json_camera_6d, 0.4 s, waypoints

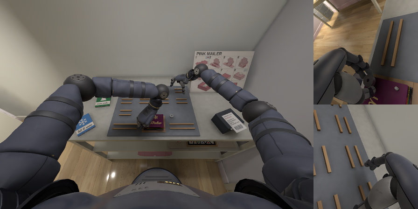R 150 -115 755, -1 61 79, -70 -57 42, 96, tips 15 -9 124, 24 102 126, 6 102 125, -10 40 66, -21 39 59. L -66 107 602, 0 62 79, 76 -52 40, 22, tips 15 -28 125, 24 -65 126, 6 -65 126, -10 -43 56, -22 -41 51. Base. Head 0 52. Camera 615, 0 -61 -79
{"right": {"position": [0.150, -0.115, 0.755], "rotation": [-0.709, 0.554, -0.436, -0.705, -0.569, 0.424], "gripper": 0.096, "thumb": [0.015, -0.009, 0.124], "index": [0.024, 0.102, 0.126], "middle": [0.006, 0.102, 0.125], "ring": [-0.010, 0.040, 0.066], "little": [-0.021, 0.039, 0.059]}, "left": {"position": [-0.066, 0.107, 0.602], "rotation": [-0.656, -0.595, 0.465, 0.755, -0.517, 0.403], "gripper": 0.022, "thumb": [0.015, -0.028, 0.125], "index": [0.024, -0.065, 0.126], "middle": [0.006, -0.065, 0.126], "ring": [-0.010, -0.043, 0.056], "little": [-0.022, -0.041, 0.051]}, "base": [0.000, 0.000, 0.000], "head": [-0.001, 0.909]}

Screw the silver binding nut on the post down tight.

{"right": {"position": [0.150, -0.115, 0.755], "rotation": [-0.711, 0.553, -0.435, -0.703, -0.569, 0.426], "gripper": 0.096, "thumb": [0.016, -0.009, 0.124], "index": [0.024, 0.102, 0.126], "middle": [0.006, 0.102, 0.125], "ring": [-0.010, 0.040, 0.066], "little": [-0.021, 0.039, 0.059]}, "left": {"position": [-0.066, 0.107, 0.602], "rotation": [-0.999, -0.042, 0.031, 0.052, -0.788, 0.613], "gripper": 0.031, "thumb": [0.015, -0.023, 0.125], "index": [0.024, -0.071, 0.126], "middle": [0.006, -0.069, 0.126], "ring": [-0.010, -0.042, 0.059], "little": [-0.022, -0.040, 0.054]}, "base": [0.000, 0.000, 0.000], "head": [-0.001, 0.907]}
